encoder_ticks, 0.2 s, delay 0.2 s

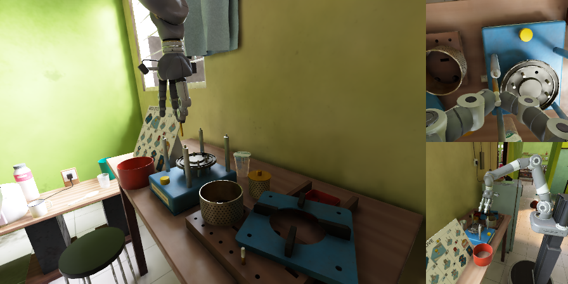R joints 32 22 44 100 -35 75 -78, 582 45 318, 2 4 -100, 29 96 5, 0, tips 0 -13 175, 30 100 175, 0 11 177, -30 100 175. Torso joints 923. Base. Camera 233 -449 400, 67 69 -28, 70 -71 -7
2416,2294,2554,3186,1649,2899,1158,0,0,-13,175,30,100,175,0,11,177,-30,100,175,923,0,0,2048

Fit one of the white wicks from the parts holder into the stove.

2280,2354,2513,3070,1607,2953,1369,0,0,13,160,30,100,175,0,-31,150,-30,99,175,923,0,0,2048
